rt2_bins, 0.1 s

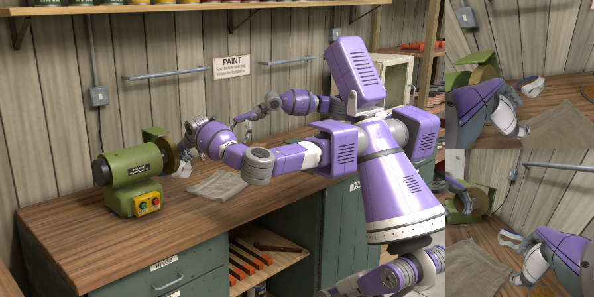R 546 290 1042, -5 33 -94, 69 69 20, 44, tips 15 17 124, 21 76 125, 4 76 125, -12 77 122. L 428 532 1038, 22 -41 -89, -89 -45 -1, 43, tips 15 -18 124, 21 -76 125, 4 -76 125, -13 -77 122. Camera -1011 1090 1582, 86 -40 -31, -43 -90 -3

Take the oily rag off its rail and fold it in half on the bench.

0 128 128 128 128 128 128 138 128 128 128 128 128 128 128 128 128 128 128 128 128 128 128 128 129 128 140 128 128 128 128 128 128 128 128 128 128 128 128
